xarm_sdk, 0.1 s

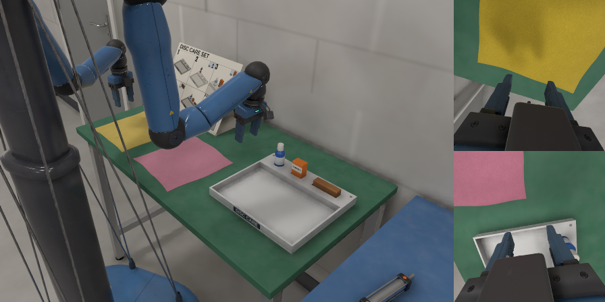R 379 -345 146, 8 16 -98, 90 -43 0, 58. L 537 265 95, 0 0 -100, -97 26 0, 58. Base. Camera -649 -714 766, 78 33 -53, 39 -92 -1
right.set_servo_cartesian([378.8, -344.7, 145.6, 179.9, -10.0, 64.7])
right.set_gripper_position(527)
left.set_servo_cartesian([537.3, 264.6, 95.1, 179.9, -0.1, -104.8])
left.set_gripper_position(524)
base.move(0.0, 0.0, 0.0)

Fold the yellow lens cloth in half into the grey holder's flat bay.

right.set_servo_cartesian([386.6, -290.4, 138.4, 179.9, -9.3, 65.2])
left.set_servo_cartesian([537.5, 279.8, 89.8, 179.9, -0.1, -110.3])
base.move(0.0, -0.1, 0.0)
